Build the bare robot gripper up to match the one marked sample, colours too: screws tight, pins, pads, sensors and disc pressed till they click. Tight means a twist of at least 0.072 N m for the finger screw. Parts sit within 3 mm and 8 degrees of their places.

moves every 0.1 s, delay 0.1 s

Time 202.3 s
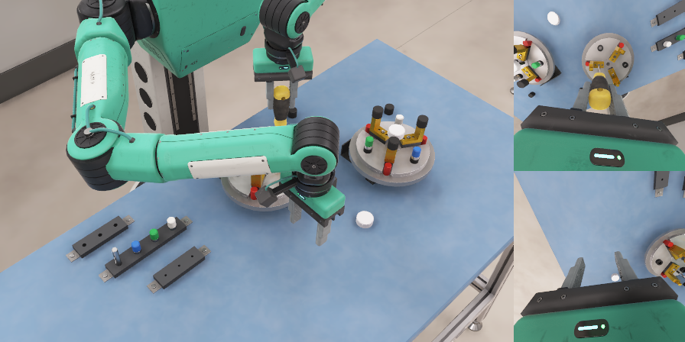C548 R525729414500600500434500575056e436694432 L514716484500600500404500472032e565632556

L500500502500442499500
L500500502500441500500
L501499502500444500500e472481504
L501499502500454500500
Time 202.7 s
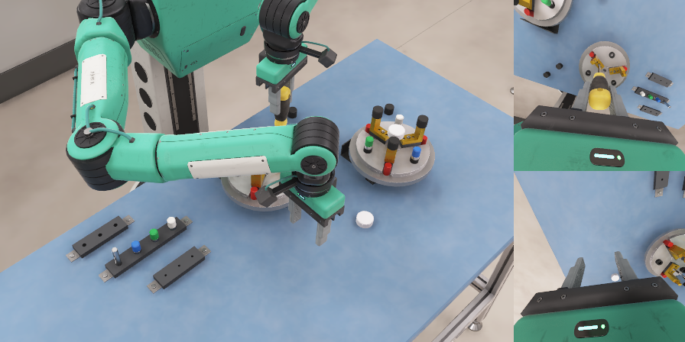C548 R525729414500600500434500575056e436694432 L514716484500600501461501408032e554622559

L500499502500466500500
L500499502500482500500
L500499502500494500500
hold
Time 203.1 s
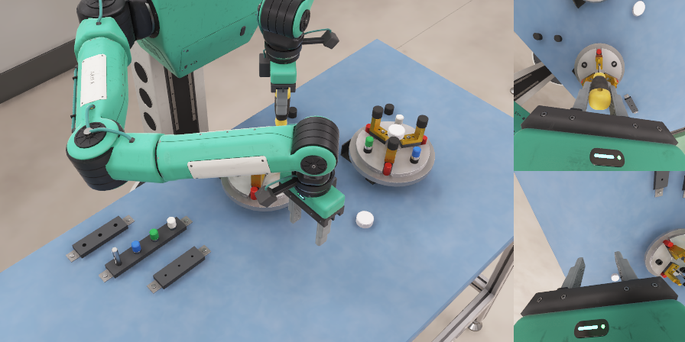C548 R525728414501600500434500575056e436694432 L514716484500600501502501400032e549619560

hold
L501499501500502500500
L501501501500503500500
L501505501
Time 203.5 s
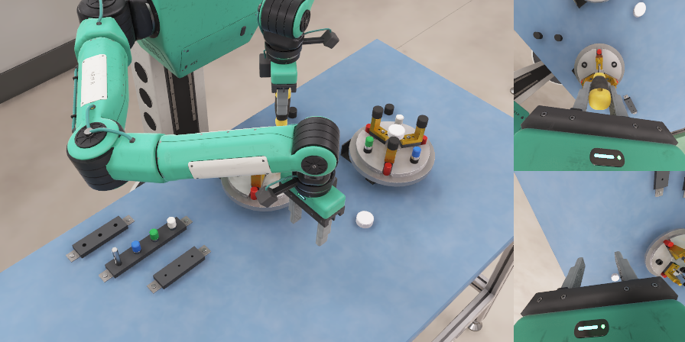C548 R525728415501600500434500575056e436694432 L514717484500600501501501400032e549620560

L500508502500503500500
L500506502500509500500
L500503502500516500500
L500503501500522500500
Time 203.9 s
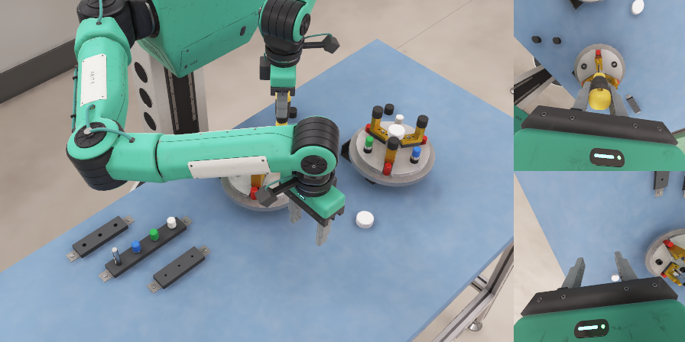C548 R525728415501600500434500575056e436694432 L514718484500600501494501400032e550621559

L501503501500527500500
L501503501500529500500
L500503501500529500500
L500503501500529500500
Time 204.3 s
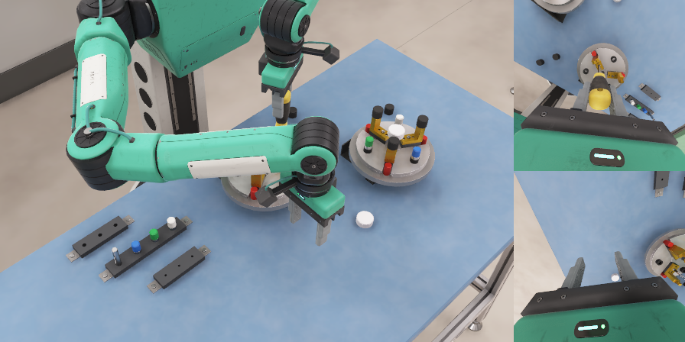C548 R525729415501600500434500575056e436694432 L514718484500600501453501412032e558626557

L500503501500529500500
L500503501499529500500
L500503501499529500500
L500503501499529500500
